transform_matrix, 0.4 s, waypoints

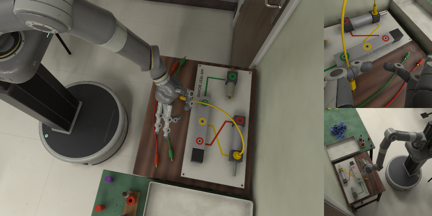R 700 -27 95, 55 -37 -75, -49 -87 6, 27, tips 0 -26 158, 30 125 157, 0 24 160, -30 125 157. Camera 715 -340 1008, -11 33 -94, 97 23 -3
matrix: 0.672 -0.492 0.554 0.700 -0.332 -0.868 -0.368 -0.027 0.662 0.064 -0.747 0.095; gripper: 0.027; thumb: 0.000 -0.026 0.158; index: 0.030 0.125 0.157; middle: 0.000 0.024 0.160; ring: -0.030 0.125 0.157

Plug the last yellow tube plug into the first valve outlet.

matrix: 0.779 -0.594 0.201 0.680 -0.546 -0.800 -0.249 0.015 0.309 0.085 -0.947 0.091
